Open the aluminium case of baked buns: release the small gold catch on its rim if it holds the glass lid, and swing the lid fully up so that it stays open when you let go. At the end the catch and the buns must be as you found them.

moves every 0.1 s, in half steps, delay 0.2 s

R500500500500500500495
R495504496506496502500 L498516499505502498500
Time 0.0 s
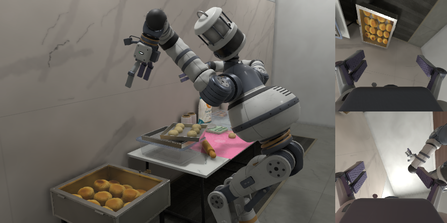C513 R529544655439514422572469438120e632537692 L470535514464591523469511406120e501498566

R487512493513490505486 L496542499513506494494
R477522488523484508500 L494574500523512489500
R471528481528478510476 L495598502530514487488e457516449
R466532477534472512500 L500616511539518486500e448524437
R463536479538470513490 L507624522547518487493e446530426
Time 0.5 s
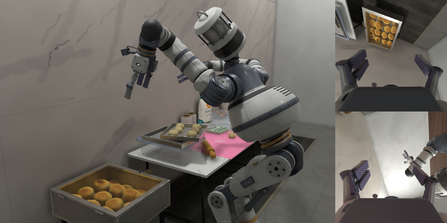C513 R526547653445520419578479441101e627536693 L470545514471589535465524409111e498499562

R461538478542470515500 L513624534553520489500e449536416
R459538477542470515489 L522624546560520493491e450544406
R459538477542470515500 L526616558568518500500e455552393
R459538477542470515490 L530606570575516509488e460568378
R461538478542470515500 L530586576578512519500
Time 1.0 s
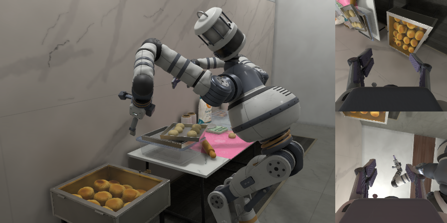C513 R517557648464542417592506462074e607530694 L472577522488565575455563437091e485507542

R461538478542470515489 L530568576579508530486
R460538480542470515500 L525546566575500541500
R460538480541470516489 L521532556569490550486
R462534480537472515500 L513520541554484553500
R469530485534478512500 L508512526537482551500
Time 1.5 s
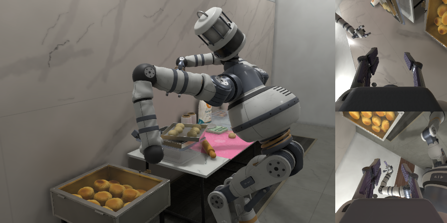C513 R506566642478567429596526495050e588524688 L479595541487499599433574492064e480529508

R473526486530480511500 L508510520525480549500
R473524486528480512490 L505510515517478548489
R471526486528478512500 L504508512509474554500e632588402
R469526485530478511495 L501510509500470559496e610582441
R465530484534476512500 L502514518492468565500
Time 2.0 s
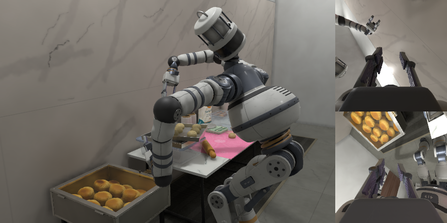C513 R499573638483581443592533521033e576520681 L481597548480463591410543498044e498553479

R462536482540472514500 L502514518483464572500
R460536480541470516500e456492455 L502510518475462576500
R458536481541470516500 L500508517469462576500
R458536481541470516500 L500508519463464574500
R458536481541468516500 L500508519460466573500
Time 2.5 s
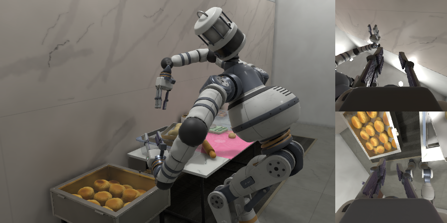C513 R489582633484594469578531554028e564518670 L481599552478456587409477466040e518569470

R462530482537472515500 L500508517458468572500
R465526484533476514500 L500508517456468569500
R473520486526482511500 L501508515458472564500
R482516491518486509500 L500506511464478555500
R491508497511492506500 L499504508470484543500
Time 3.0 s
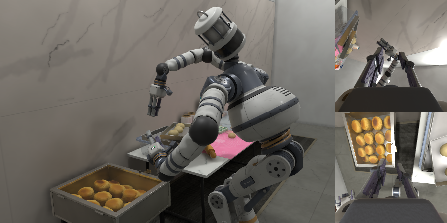C513 R480590629477597496558517580028e554517656 L481600556473473593455418464040e525568467

R497504497 L500502506477488530500
L501502504488492517500
R500500500 L499502502495498507500
hold
L500500500
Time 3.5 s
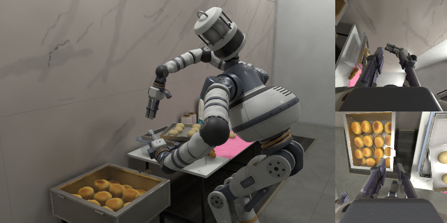C513 R478592628474597501554514583028e552516652 L481601558469484594485403478040e534568465

hold
R500502500 L502502501
R500510500e498502493 L500510500e506510500
R500522500e499504485 L500520500e506520500
R500532500e498510482 L501530498e504528501
R500540500e496518482 L500540500e501534503
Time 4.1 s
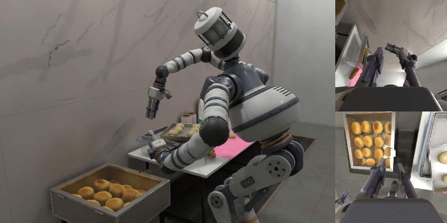C513 R478593628474597501554514583028e552516652 L481602558469484594485403479040e534568465

R500548500499500497500e493524483 L500550500498500499500e499542504
R500558500e491530482 L500558500e496546505
R500552500500500500500e494530487 L500550500e496542505
R500546500e497530490 L500546500e497540503
R500546500e496532492 L500546500e497540503
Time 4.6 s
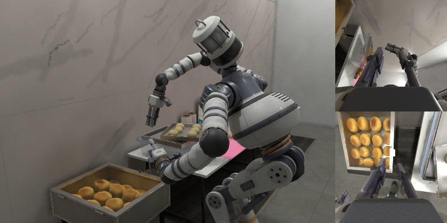C513 R478604628475597500554514583028e551521648 L481613558469485594485403479040e534578466

R500548500e494534492 L500548500e497542503
R500548500e494536494 L500548500e496544505
R500546500e494536494 L500548500e499542504
R500544500e494536498 L500544500e499540504
R500546500e495542509 L499544502e497540503
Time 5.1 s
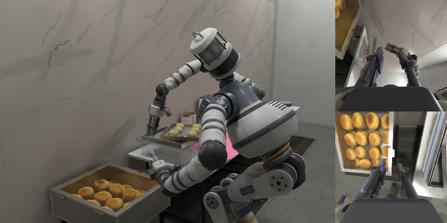C513 R478617628475597500554514583028e550530646 L481625558469485594485403479040e533589467

R500546500e493548519 L499544502e496540505
R499546502e493554527 L498546499e496540505
R500544500e494556530 L498544499e498540506
R500544500e493558532 L500544500e499540504
R500546500e492560533 L502546501e498540506
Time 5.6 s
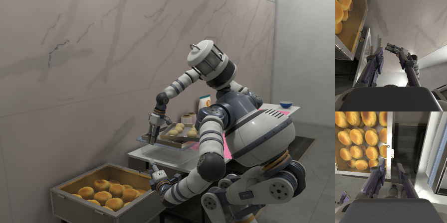C513 R478628628475597500554514583028e548541649 L481637558469485594485403480040e532599468

R499540502e494556530 L500540500e498536506
R500540500e493558532 L500542500e498540506
R500540500e494558530 L500542500e498538506
R500536500e494554528 L500536500502500501500e498536506
R500526500e496546522 L500526500e501528504
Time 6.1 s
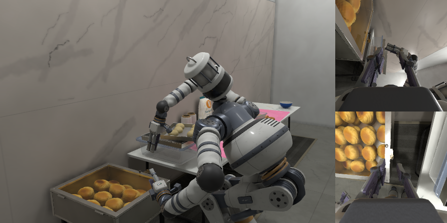C513 R478639628475597501554514583028e547555656 L481648558469485594485403480040e532609470

R501514498e499530515 L500516500e503518503
R501504498502500501500e500514506 Le502508501
Re500502500
R500502500500500500500
L500502500
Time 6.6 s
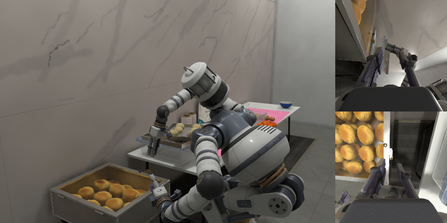C513 R478644628474597501554513583028e546564661 L481654558469484594485403479040e532614470

hold
hold
R496514499501500496500 L500504500
R490532499501502490500e473542499 L500510500
R482550496503502484500e460566494 L501516498
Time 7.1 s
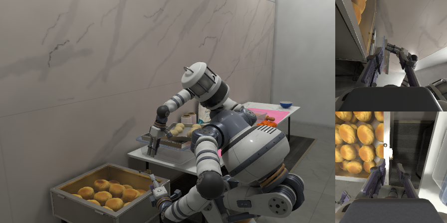C513 R478644628474597501554513583028e546564661 L481654558469484594485403479040e532614470

R476562496503502480500e452584485 L501520498
R476568496505502480500 L501520498
R480568497503502484500 L503524499
R485560499503502491500 L503522499499500502500
R492550499 L501520498
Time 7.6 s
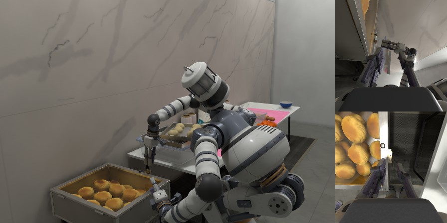C513 R473658627490599504556502583028e537580657 L481658558469484594485403479040e531617471

R495536502 L501516498
R497524501 L500512500
R499512502500500500500 L500506500
hold
hold
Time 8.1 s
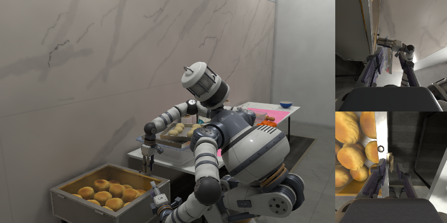C513 R471668627493600505557500582028e533588653 L481662557469484594486403479040e530620472

R500500500500500500472
hold
hold
hold
hold
R500502500
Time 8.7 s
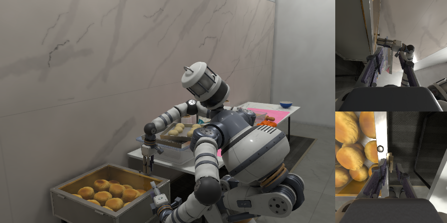C513 R471668627493600505557500582015e533588653 L481662557469484594486403479040e530620472

hold
hold
R500502500500512500500
R499502502500526500500
R499502502500540500500e501504498
R501502503500548500500
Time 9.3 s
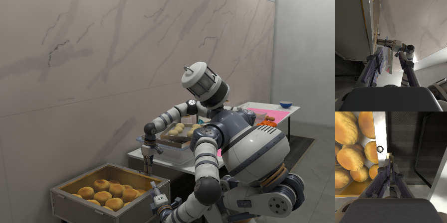C513 R471668627493600505559500581004e532588652 L481662557469484594486403479040e530620472

R501502503500556500500
R501502503500560500500
R502502501500560500500
R502502501500562500500
R504502501502562501500e498512499
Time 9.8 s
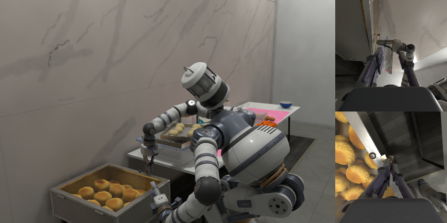C513 R472668628497600507590500544004e532588650 L481662557469484594486403479040e530620472

R504502501502562501500
R504502501500562500500
R504502501500562500500
R504502501500554500500
R503502499500546500500
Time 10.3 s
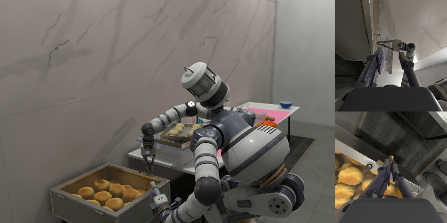C513 R472668628501600508600500491004e531590648 L481662557469484594486403479040e530620472

R502502501500536500500
R502502501500526500522
R502502501500514500500
Re499506504
hold
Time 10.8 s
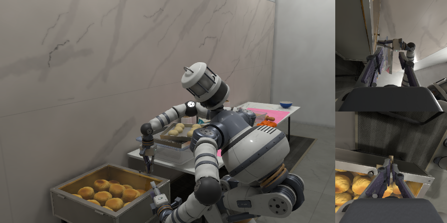C513 R473668628503600507591500459004e531589647 L481662557469484594486403479040e530620472

L500502500
hold
hold
hold
R497484501497502503500
R495468502492506506504
